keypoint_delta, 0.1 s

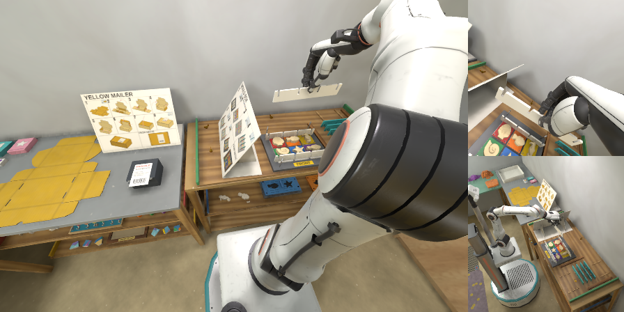R 291 285 591, -3 99 11, -21 -11 97, 0, tips 21 56 176, 33 76 178, 7 77 178, -14 60 80, -31 59 72. Base. Camera 652, 0 76 64, 100 0 0

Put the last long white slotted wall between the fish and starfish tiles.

R533533494502500499504500500t505535484i497482492m500484491r500500500l501500500 B500500500
